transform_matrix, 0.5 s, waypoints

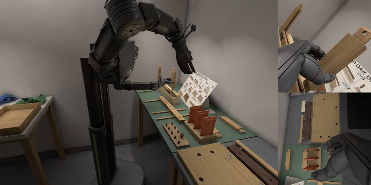R 491 -70 482, 44 65 -62, 17 -74 -65, 63, tips 13 1 104, 18 77 106, 3 77 106, -10 77 102, -23 78 90. L 376 458 219, 95 29 -5, 29 -96 -5, 38, tips 13 -14 104, 18 -64 105, 4 -65 105, -10 -65 102, -23 -61 92. Base. Camera 442 -828 640, -26 88 -39, 96 28 0
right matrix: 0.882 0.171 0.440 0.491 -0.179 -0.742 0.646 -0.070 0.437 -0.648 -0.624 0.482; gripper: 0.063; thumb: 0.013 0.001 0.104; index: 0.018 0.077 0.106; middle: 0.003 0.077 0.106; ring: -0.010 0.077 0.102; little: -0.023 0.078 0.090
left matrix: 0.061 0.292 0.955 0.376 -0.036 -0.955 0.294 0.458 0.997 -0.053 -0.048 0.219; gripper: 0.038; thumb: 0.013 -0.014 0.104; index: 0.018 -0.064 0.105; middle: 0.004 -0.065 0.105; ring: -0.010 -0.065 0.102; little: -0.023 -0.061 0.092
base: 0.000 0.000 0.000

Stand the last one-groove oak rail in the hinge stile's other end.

right matrix: 0.882 0.171 0.440 0.490 -0.179 -0.742 0.646 -0.070 0.437 -0.649 -0.624 0.482; middle: 0.003 0.078 0.106; ring: -0.010 0.078 0.102; little: -0.023 0.077 0.091
left matrix: 0.061 0.292 0.955 0.378 -0.037 -0.955 0.294 0.460 0.997 -0.053 -0.047 0.211; gripper: 0.023; thumb: 0.014 -0.048 0.092; index: 0.017 -0.047 0.101; middle: 0.004 -0.055 0.102; ring: -0.010 -0.060 0.101; little: -0.022 -0.061 0.092
